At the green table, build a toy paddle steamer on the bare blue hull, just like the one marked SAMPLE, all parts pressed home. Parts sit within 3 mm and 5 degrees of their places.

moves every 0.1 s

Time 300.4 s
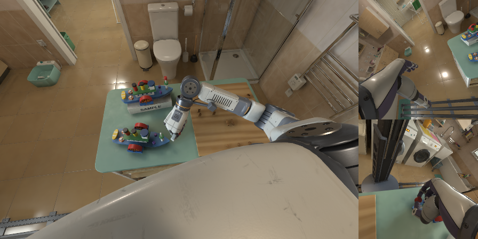C560 R496640313500600499445499416005t518532607i519559608m506545563r490542556l478541551e582608313 L356545249500600500540500408096t515512623i521394624m504394625r487393622l472396602e373557173 E477560

R454504508501503500500
R462505507500502501500
R470507505500502501500
R479509503
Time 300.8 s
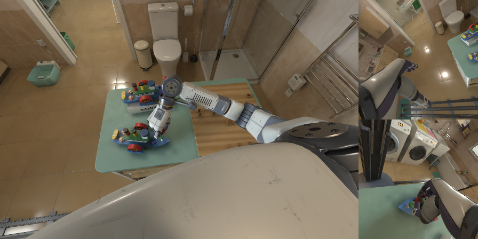C560 R481642315500600499443499418005t518532607i519559608m506545563r490543556l478541551e567612316 L356545249500600500540500408096t515512623i521394624m504394625r487393622l472396602e374557173 E477560

R488510502
R495508502
R499504500
hold
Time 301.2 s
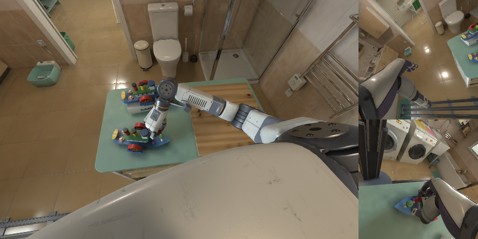C560 R477645316500600499442500418005t518532607i519559608m506545563r490543556l478541551e564612316 L356544249500600500540500408096t515512623i521394624m504394625r487393622l472396602e373557173 E477560

hold
hold
R501502501499500500500
R501504502498500500500
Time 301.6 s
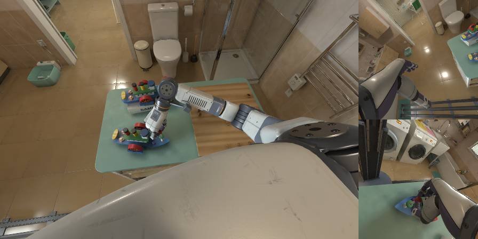C560 R477645316500600499442499418005t518532607i519559608m506545563r490543556l478541551e564613316 L356545249500600500540500408096t515512623i521394624m504394625r487393622l472396602e373557173 E477560

R501505502
R500505501
R500505500
R500505500
